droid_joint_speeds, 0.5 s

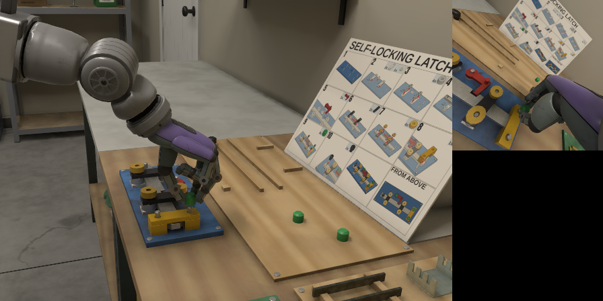R joints -49 76 78 14 -41 -23, 440 518 62, 0 0 -100, 44 90 0, 10, tips 15 34 121, 23 58 122, 6 61 122, -8 29 64, -17 31 57. Torso joints 705. Base. Camera 919 89 376, -64 68 -35, 72 69 3

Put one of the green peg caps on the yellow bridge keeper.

[0.00, -0.02, 0.003, 0.00, 0.02, 0.00, 1.00, 0.000, 0.000, 0.000, 0.000, 0.000, 0.000, 0.000, 0.000, 0.000, 0.000, 0.000, 0.000, 0.000, 0.000, 0.000, 0.000, 0.000, 0.000, 0.000]
